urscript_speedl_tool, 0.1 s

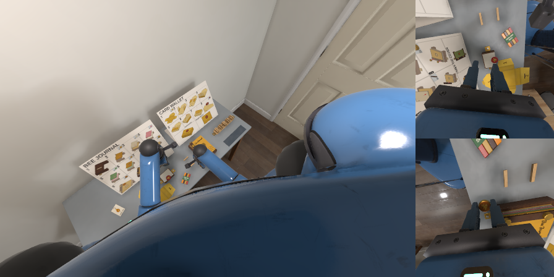R -40 882 269, -1 100 0, -70 0 71, 26. L -234 735 244, 0 100 9, 38 8 -92, 30. Base. Camera 951, 0 89 46, 100 0 0

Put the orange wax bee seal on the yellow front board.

speedl(in_tool([-0.066, 0.031, -0.075, -0.01, -0.03, -1.80]), a=5) # right
rq_move(255) # right
speedl(in_tool([0.000, 0.000, 0.000, 0.00, 0.00, 0.00]), a=5) # left
rq_move(174) # left
set_base([0.000, 0.000, 0.00])
